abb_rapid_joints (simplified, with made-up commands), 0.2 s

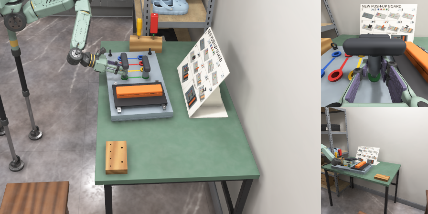R joints -28 109 112 119 149 93 -122, 825 -103 101, 89 31 -33, 33 -94 0, 32. Torso joints 606. Base. Camera 1213 -1661 1197, -9 76 -64, 98 17 6
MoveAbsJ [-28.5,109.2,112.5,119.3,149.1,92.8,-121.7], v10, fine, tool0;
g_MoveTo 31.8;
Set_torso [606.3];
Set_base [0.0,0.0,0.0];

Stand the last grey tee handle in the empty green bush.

MoveAbsJ [-28.2,108.5,113.1,119.1,149.8,93.0,-122.1], v30, fine, tool0;
g_MoveTo 21.9;
Set_base [0.2,0.0,0.0];
